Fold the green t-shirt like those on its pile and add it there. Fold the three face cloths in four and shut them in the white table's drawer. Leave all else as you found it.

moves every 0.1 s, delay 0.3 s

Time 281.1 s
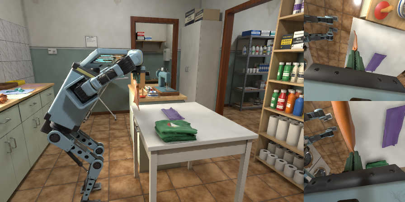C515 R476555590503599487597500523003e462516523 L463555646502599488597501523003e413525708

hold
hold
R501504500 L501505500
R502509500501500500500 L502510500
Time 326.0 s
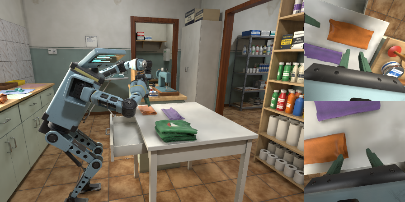C515 R499597581525597507526500404070e468583513 L495575632499600499474500597027e432525678

hold
hold
hold
hold
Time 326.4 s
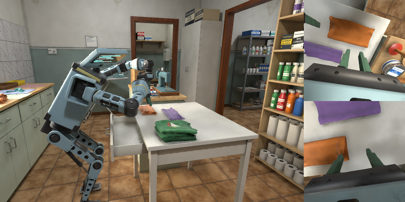C515 R498596581525597507526500404070e469583514 L495574632500600500474500597027e433525678

hold
R509500502e502492500
R520501505500501501500e505483500
R530501508e507474502
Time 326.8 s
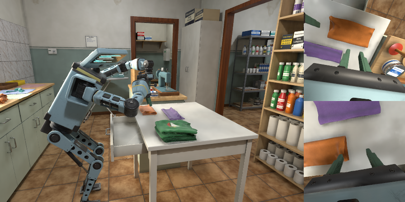C515 R499597581525597507526500404070e469583514 L495574632500600500474500597027e433525678

R537501510500501501500e508470508
R540500510500502501500e507476516
R540501511500502501500e505486522
R539503512500501501500
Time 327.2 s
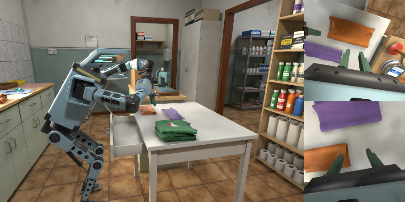C515 R514597585523597506524500403070e472573515 L496574632500600500474500597027e433525678

R539506512
R538511512
R536515512
R529515510
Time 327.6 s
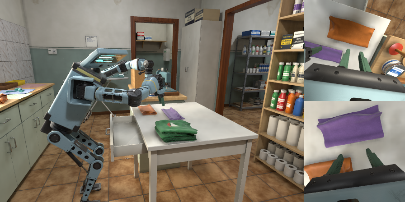C515 R529599589521598505523500403070e474568527 L496574632500600500474500597027e433526678

R520512508
R510506505
R503502502
hold
